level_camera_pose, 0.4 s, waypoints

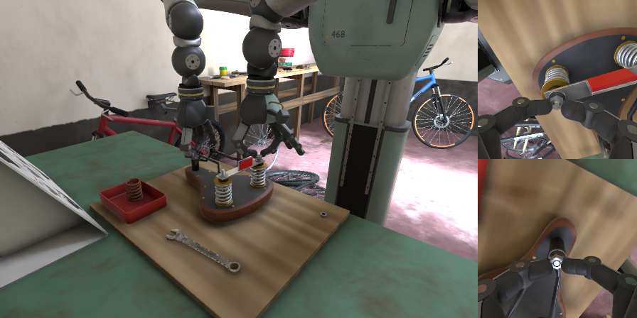R -115 278 666, 0 100 0, 23 0 97, 7, tips 0 -14 128, 23 97 134, 0 11 130, -23 97 134. L 45 248 582, 0 100 1, -93 0 -37, 8, tips 0 13 128, 23 -98 133, 0 -13 130, -23 -97 134. Base. Camera 368, 0 40 92, 100 0 0
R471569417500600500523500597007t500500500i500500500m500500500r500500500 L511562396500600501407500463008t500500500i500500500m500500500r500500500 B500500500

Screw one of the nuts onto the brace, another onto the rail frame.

R471570416500600500560500580000t500503498i500496503m500495498r500495503 L511562395500600501409499542000t500499499i500506505m500505498r500506504
